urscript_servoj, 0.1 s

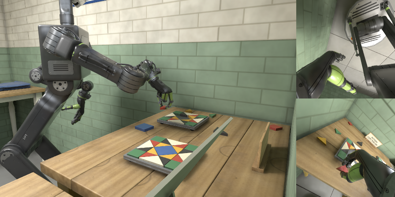R joints 62 17 -77 99 28 -111 105, 493 -68 874, 1 0 -100, 79 -62 0, 17, tips 15 30 125, 24 62 125, 6 63 126, -10 41 58, -21 39 53. L joints -60 3 -2 141 0 -108 26, -62 194 755, -86 -22 -46, -38 -32 87, 96, tips 15 12 123, 21 -106 124, 4 -106 125, -13 -107 122, -28 -104 102. Torso joints 421. Base. Camera 298 -1105 1135, 10 97 -21, 99 -10 0
servoj([1.0817, 0.3031, -1.3397, 1.7243, 0.4877, -1.9304, 1.8413]) # right
rq_move(209) # right
set_thumb([0.015, 0.030, 0.125]) # right
set_index([0.024, 0.062, 0.125]) # right
set_middle([0.006, 0.063, 0.126]) # right
set_ring([-0.010, 0.041, 0.058]) # right
set_little([-0.021, 0.039, 0.053]) # right
servoj([-1.0530, 0.0489, -0.0387, 2.4648, 0.0004, -1.8844, 0.4543]) # left
rq_move(0) # left
set_thumb([0.015, 0.012, 0.123]) # left
set_index([0.021, -0.106, 0.124]) # left
set_middle([0.004, -0.106, 0.125]) # left
set_ring([-0.013, -0.107, 0.122]) # left
set_little([-0.028, -0.104, 0.102]) # left
set_torso([0.421])
set_base([0.000, 0.000, 0.0000])

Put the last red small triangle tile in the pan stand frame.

servoj([1.1082, 0.4200, -1.3589, 1.7739, 0.5081, -1.7443, 1.6505]) # right
rq_move(247) # right
set_thumb([0.015, 0.041, 0.122]) # right
set_index([0.023, 0.059, 0.124]) # right
set_middle([0.006, 0.057, 0.123]) # right
set_ring([-0.010, 0.042, 0.056]) # right
set_little([-0.021, 0.040, 0.051]) # right
